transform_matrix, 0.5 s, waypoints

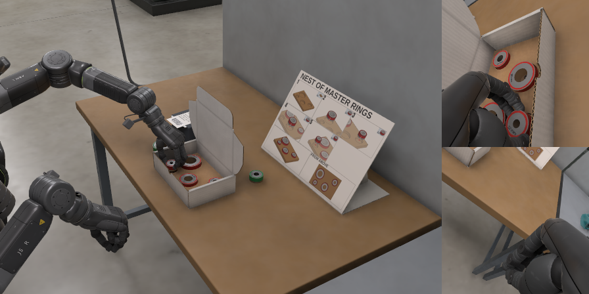R 282 -422 157, 0 0 -100, 100 0 0, 0, tips 14 41 123, 23 49 125, 5 50 126, -10 42 61, -21 40 55. L 608 -34 45, 1 1 -100, -54 84 1, 28, tips 14 -24 124, 24 -66 125, 6 -68 125, -10 -44 55, -22 -42 50. Base. Camera 63 -1311 981, 42 73 -54, 87 -50 0
right matrix: -0.001 1.000 -0.001 0.282 1.000 0.001 0.000 -0.422 0.000 -0.001 -1.000 0.157; gripper: 0.000; thumb: 0.014 0.041 0.123; index: 0.023 0.049 0.125; middle: 0.005 0.050 0.126; ring: -0.010 0.042 0.061; little: -0.021 0.040 0.055
left matrix: -0.842 -0.540 0.011 0.608 -0.540 0.842 0.014 -0.034 -0.017 0.006 -1.000 0.045; gripper: 0.028; thumb: 0.014 -0.024 0.124; index: 0.024 -0.066 0.125; middle: 0.006 -0.068 0.125; ring: -0.010 -0.044 0.055; little: -0.022 -0.042 0.050
base: 0.000 0.000 0.000

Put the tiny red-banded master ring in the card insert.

right matrix: -0.001 1.000 -0.001 0.282 1.000 0.001 -0.001 -0.422 -0.001 -0.001 -1.000 0.157; thumb: 0.015 0.043 0.122; index: 0.023 0.049 0.126; middle: 0.005 0.048 0.125; little: -0.022 0.040 0.054
left matrix: -0.842 -0.540 0.006 0.607 -0.540 0.842 0.008 -0.035 -0.010 0.004 -1.000 0.036; gripper: 0.014; thumb: 0.016 -0.042 0.120; index: 0.023 -0.057 0.122; middle: 0.006 -0.058 0.121; little: -0.021 -0.041 0.051
